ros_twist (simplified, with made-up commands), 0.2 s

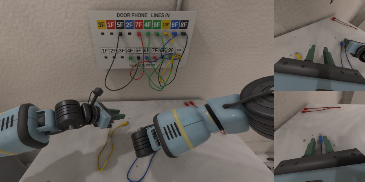R 584 -145 779, 58 -65 -50, -75 -66 0, 28. L 618 93 859, 61 -59 -53, -71 -70 -4, 28. Base. Head 2 31. Camera 241 3 1207, 86 3 -51, 3 -100 0

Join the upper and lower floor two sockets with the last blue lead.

right_twist: {linear: {x: 0.035, y: -0.049, z: -0.081}, angular: {x: -0.02, y: 0.02, z: 0.03}}
right_gripper: {position: 0.028}
left_twist: {linear: {x: 0.000, y: 0.000, z: 0.000}, angular: {x: 0.00, y: 0.00, z: -0.02}}
left_gripper: {position: 0.028}
cmd_vel: {linear: {x: 0.000, y: 0.000}, angular: {z: 0.00}}
head: {pan: 0.00, tilt: 0.00}
